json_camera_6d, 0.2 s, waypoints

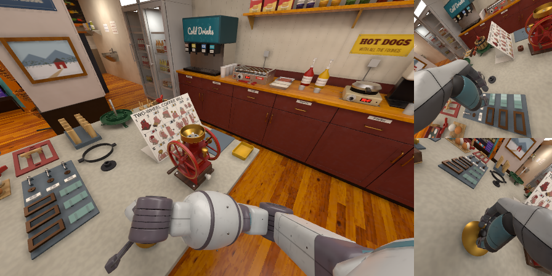R -217 318 495, 2 80 60, -73 -40 55, 29, tips 21 33 153, 34 83 155, 9 83 154. L -593 60 355, -1 79 61, -17 60 -78, 13, tips 22 -41 154, 34 -75 155, 9 -75 155. Base. Head -22 37. Camera 601, 0 -80 -60
{"right": {"position": [-0.217, 0.318, 0.495], "rotation": [-0.684, 0.450, -0.573, -0.729, -0.402, 0.554], "gripper": 0.029, "thumb": [0.021, 0.033, 0.153], "index": [0.034, 0.083, 0.155], "middle": [0.009, 0.083, 0.154]}, "left": {"position": [-0.593, 0.060, 0.355], "rotation": [0.986, 0.107, -0.131, -0.169, 0.599, -0.783], "gripper": 0.013, "thumb": [0.022, -0.041, 0.154], "index": [0.034, -0.075, 0.155], "middle": [0.009, -0.075, 0.155]}, "base": [0.000, 0.000, 0.000], "head": [-0.385, 0.650]}

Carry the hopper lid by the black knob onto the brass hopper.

{"right": {"position": [-0.216, 0.318, 0.495], "rotation": [-0.245, 0.584, -0.774, -0.969, -0.146, 0.197], "gripper": 0.019, "thumb": [0.021, 0.038, 0.153], "index": [0.034, 0.078, 0.155], "middle": [0.009, 0.078, 0.154]}, "left": {"position": [-0.592, 0.059, 0.356], "rotation": [0.986, 0.108, -0.131, -0.169, 0.598, -0.783], "gripper": 0.013, "thumb": [0.022, -0.041, 0.154], "index": [0.034, -0.075, 0.155], "middle": [0.008, -0.075, 0.155]}, "base": [0.000, 0.000, 0.000], "head": [-0.384, 0.650]}
